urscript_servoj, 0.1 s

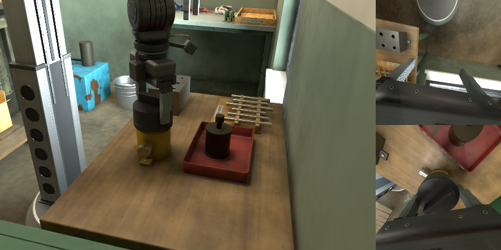R joints 92 49 -121 95 -60 0 -98, 503 -403 111, 0 1 -100, 79 -61 0, 87. L joints 104 17 -108 117 -72 6 -171, 442 118 242, 0 0 -100, 0 100 0, 110. Torso joints 880. Camera 738 -982 403, -23 85 -47, 96 27 4
servoj([1.6140, 0.8520, -2.1153, 1.6495, -1.0546, -0.0050, -1.7017]) # right
rq_move(53) # right
servoj([1.8160, 0.2988, -1.8806, 2.0493, -1.2552, 0.1015, -2.9817]) # left
rq_move(0) # left
set_torso([0.880])

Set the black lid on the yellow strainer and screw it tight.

servoj([1.5732, 0.8649, -2.0451, 1.6404, -1.0938, -0.0267, -1.2488]) # right
rq_move(88) # right
servoj([1.8139, 0.2986, -1.8817, 2.0485, -1.2546, 0.0992, -2.9825]) # left
set_torso([0.881])
